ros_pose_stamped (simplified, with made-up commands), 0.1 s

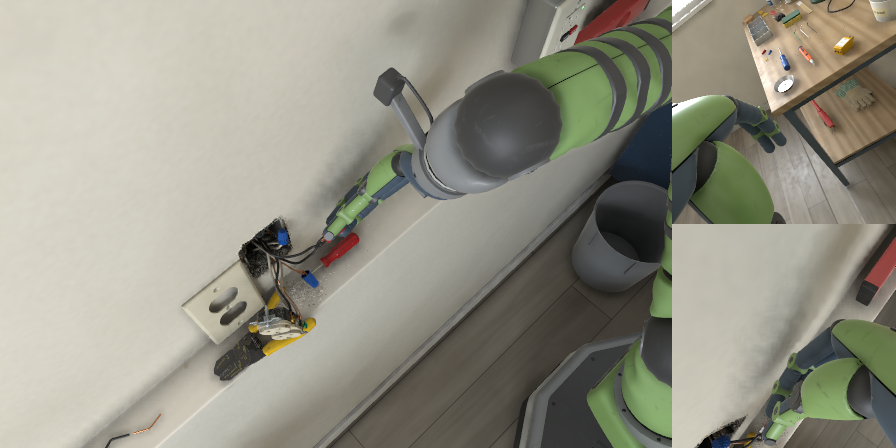R 366 -609 118, 72 -25 -65, -69 -37 -62, 6, tips 16 32 146, 23 50 143, 6 55 145. L 518 -53 126, 0 0 -100, -100 0 0, 118, tips 15 27 141, 23 -110 144, 6 -110 144. Camera 528 -375 688, -25 -37 -89, -75 66 -6
right_pose: {position: {x: 0.3656, y: -0.6089, z: 0.1184}, orientation: {x: -0.724, y: 0.548, z: -0.399, w: 0.129}}
right_gripper: {position: 0.0059}
right_thumb: {thumb_x: 0.0158, thumb_y: 0.0316, thumb_z: 0.1461}
right_index: {index_x: 0.0227, index_y: 0.0496, index_z: 0.1432}
right_middle: {middle_x: 0.0061, middle_y: 0.0553, middle_z: 0.1453}
left_pose: {position: {x: 0.5179, y: -0.0534, z: 0.1260}, orientation: {x: -0.707, y: 0.707, z: 0.001, w: 0.000}}
left_gripper: {position: 0.1181}
left_thumb: {thumb_x: 0.0151, thumb_y: 0.0275, thumb_z: 0.1409}
left_index: {index_x: 0.0231, index_y: -0.1102, index_z: 0.1438}
left_middle: {middle_x: 0.0061, middle_y: -0.1103, middle_z: 0.1437}

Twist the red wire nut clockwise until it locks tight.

right_pose: {position: {x: 0.3666, y: -0.6081, z: 0.1176}, orientation: {x: -0.759, y: 0.485, z: -0.429, w: 0.070}}
right_gripper: {position: 0.0111}
right_thumb: {thumb_x: 0.0158, thumb_y: 0.0295, thumb_z: 0.1465}
right_index: {index_x: 0.0227, index_y: 0.0520, index_z: 0.1435}
right_middle: {middle_x: 0.0061, middle_y: 0.0578, middle_z: 0.1453}
left_pose: {position: {x: 0.5180, y: -0.0537, z: 0.1258}, orientation: {x: -0.707, y: 0.707, z: 0.001, w: 0.000}}
